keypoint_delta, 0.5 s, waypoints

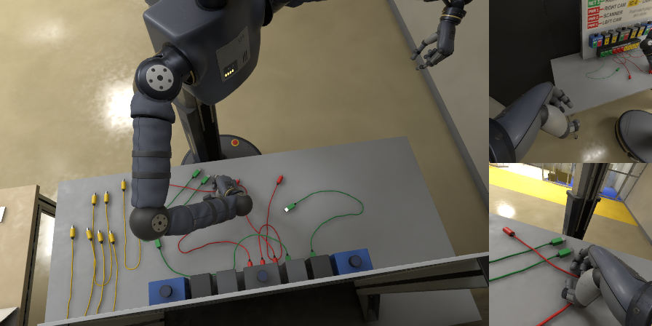R -108 1108 374, -42 91 -3, -8 0 100, 8, tips 17 30 107, 18 63 108, 6 43 74, -10 40 66, -21 39 60. L 586 812 738, -46 88 -9, -18 0 98, 15, tips 15 -25 124, 15 -68 125, 7 -43 74, -10 -40 66, -22 -39 60. Base. Camera 1108, 1 91 41, 100 -1 0

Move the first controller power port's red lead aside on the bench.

R500501500500500507501500492t500505500i500495500m500500500r500500500l500500500 L500500500500500496498500505t500501500i500500500m500500500r500500500l500500500 B500500500
